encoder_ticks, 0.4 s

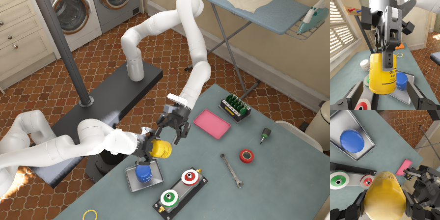R joints -40 60 -100 89 52 61 144, 587 -144 1052, 26 56 -78, -37 81 46, 67. L joints -13 52 -52 83 -38 39 115, 589 -77 1039, 4 -91 -41, -96 8 -25, 85. Camera 943 -514 1960, -38 47 -80, 81 58 -4
1594,2730,911,3066,2644,2744,3689,67,1897,2638,1459,2991,1615,2487,3354,85

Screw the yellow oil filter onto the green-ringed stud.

1673,2629,1048,3001,2668,2804,3525,57,1801,2545,1473,3031,1632,2556,3324,85
